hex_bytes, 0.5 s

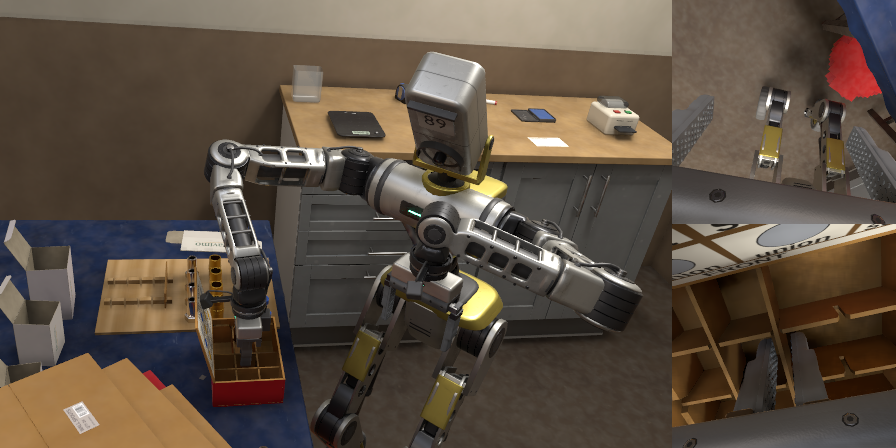R -84 956 1061, 0 100 0, -18 0 98, 14. L 220 732 923, 0 100 0, -80 0 59, 110. Base. Camera 995, 5 50 86, 99 -11 0

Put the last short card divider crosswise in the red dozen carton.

82B8CD5407F97F89F5DFD800800800800800800000800800800
